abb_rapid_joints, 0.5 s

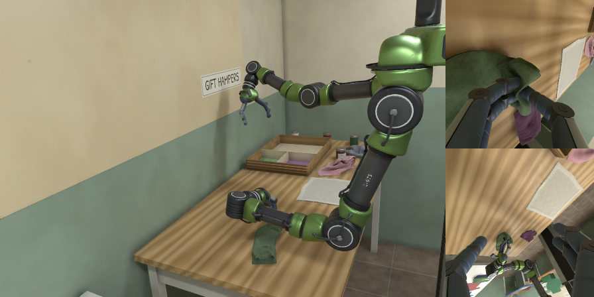R joints 17 74 40 39 -109 150, 714 -334 1133, -42 22 -88, -76 -61 21, 100, tips 0 -59 146, 12 57 147, -12 58 147. L joints 1 13 87 83 -106 97, 497 31 847, -16 -64 -75, -19 -73 66, 0, tips 0 8 146, 12 -7 147, -12 -6 147. Torso joints 568. Base. Camera 20 1164 1500, 49 -82 -29, -87 -49 -8
T_ROB_R: MoveAbsJ [17.1,74.1,39.6,38.6,-109.0,150.5], vmax, fine, tool0;
T_ROB_R: g_MoveTo 99.8;
T_ROB_R: Set_thumb [0.0,-59.4,145.7];
T_ROB_R: Set_index [11.5,57.4,146.9];
T_ROB_R: Set_middle [-11.5,57.6,146.9];
T_ROB_L: MoveAbsJ [0.6,12.5,86.9,83.2,-105.7,96.8], vmax, fine, tool0;
T_ROB_L: g_MoveTo 0.0;
T_ROB_L: Set_thumb [0.0,8.5,145.8];
T_ROB_L: Set_index [11.5,-7.1,146.8];
T_ROB_L: Set_middle [-11.5,-6.3,147.1];
Set_torso [567.7];
Set_base [0.0,0.0,0.0];

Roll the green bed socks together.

T_ROB_R: MoveAbsJ [17.1,74.1,39.6,38.5,-109.0,150.4], vmax, fine, tool0;
T_ROB_R: g_MoveTo 100.2;
T_ROB_R: Set_thumb [0.0,-59.8,145.5];
T_ROB_R: Set_index [11.5,57.8,146.9];
T_ROB_R: Set_middle [-11.5,57.9,146.8];
T_ROB_L: MoveAbsJ [2.0,10.8,87.6,77.6,-103.2,94.9], vmax, fine, tool0;
T_ROB_L: Set_thumb [0.0,-14.2,133.3];
T_ROB_L: Set_index [11.5,10.1,138.5];
T_ROB_L: Set_middle [-11.5,12.0,138.0];
Set_base [-0.1,0.0,0.0];
